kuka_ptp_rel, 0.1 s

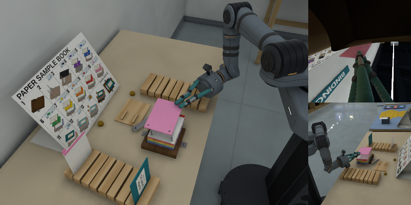R joints -13 81 83 115 39 95 -78, 509 22 120, 68 73 -6, -64 55 -53, 10. Torso joints 844. Base. Camera 514 709 832, 9 -69 -72, -99 -13 0

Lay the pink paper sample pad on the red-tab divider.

PTP_REL {A1 0.21, A2 0.30, A3 0.79, A4 -0.21, A5 0.01, A6 -0.84, A7 0.03}
GRIP(0.0)
